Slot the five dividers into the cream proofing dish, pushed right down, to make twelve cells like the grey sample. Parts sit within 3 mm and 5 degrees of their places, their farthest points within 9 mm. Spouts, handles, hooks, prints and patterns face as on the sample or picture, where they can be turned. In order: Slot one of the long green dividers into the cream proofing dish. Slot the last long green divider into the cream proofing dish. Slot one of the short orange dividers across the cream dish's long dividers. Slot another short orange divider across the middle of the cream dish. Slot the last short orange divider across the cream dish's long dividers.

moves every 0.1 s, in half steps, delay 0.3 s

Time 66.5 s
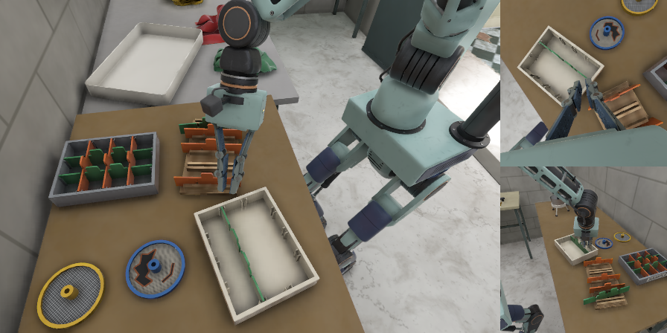C552 R493614332488589457404501527012e571500365

R479500574502540500500
R479500574500540500500
R481502574500538500500
R479500574502538500500
R480500572502540500500
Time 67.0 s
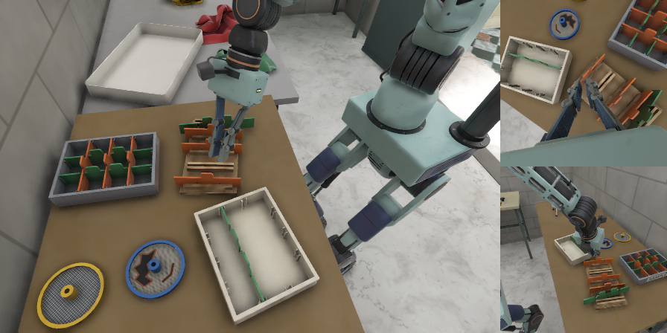C552 R487614352473589464420501561012e574497371

R480500572502540500500
R480500572502538500500
R479500574500538500500
R480502572500538500500
R483502562502538500500e490506483
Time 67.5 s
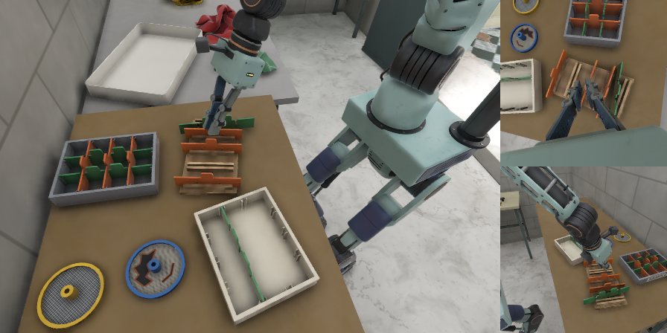C552 R482614372462589476447501585012e575496374

R486504551502536500500e493508477
R490508533502528500500
R493514523500518500500
R497514510500508500500
R498510502
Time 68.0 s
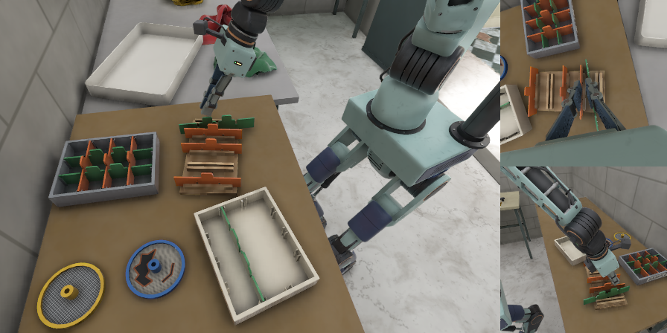C552 R478615389456589490479500598012e573498371

R500506498
hold
hold
R500500500
R500502500500500500503
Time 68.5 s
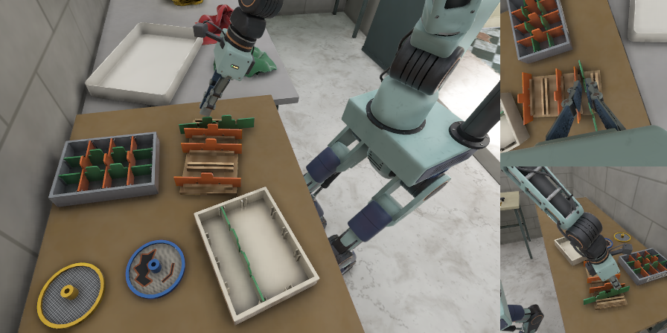C552 R477618391456589493485500599012e570499369

R498516500
R498532498
R498538498
R500536500
R500528500
R500516500
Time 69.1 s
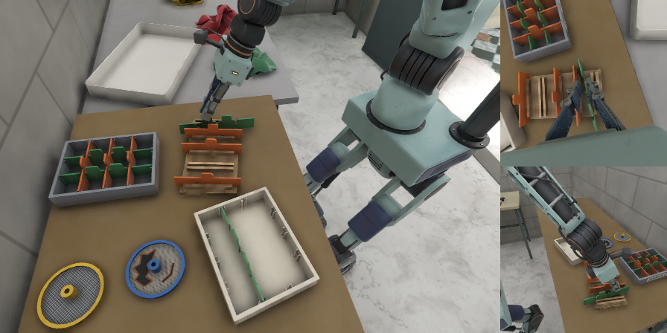C552 R477622390456589493485500599015e568500369

R500508500
hold
hold
R500498500500500502485
hold
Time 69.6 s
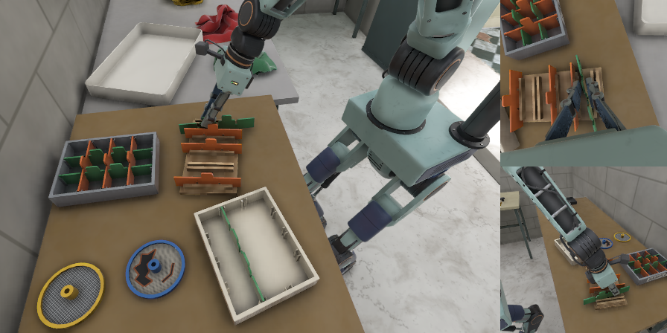C552 R477628390456589493485500599015e563502369

R500502498500500500500
R500502498
hold
hold
hold
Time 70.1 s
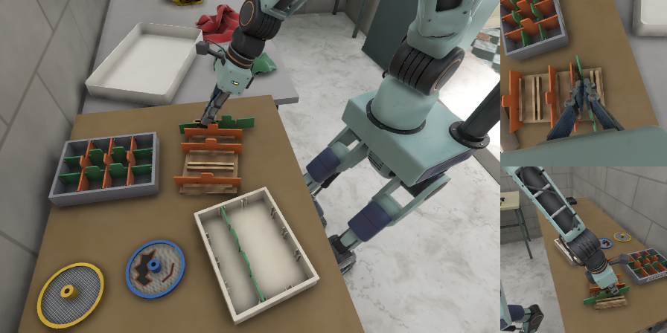C552 R477627391455589493485500599004e563502369

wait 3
R500482500
R500460500
R500434498500498500500
R503422492500494500500
R508442481500484500500
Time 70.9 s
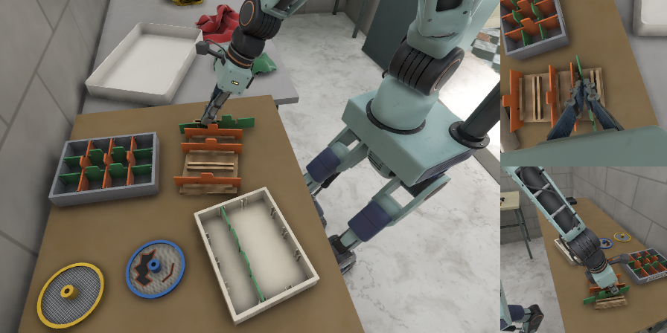C552 R477626390455589493484500599003e564501369

R514472467502474498500
R517492454502466498500
R523496440500462500500
R528500435500462500500
R530500433500462500500
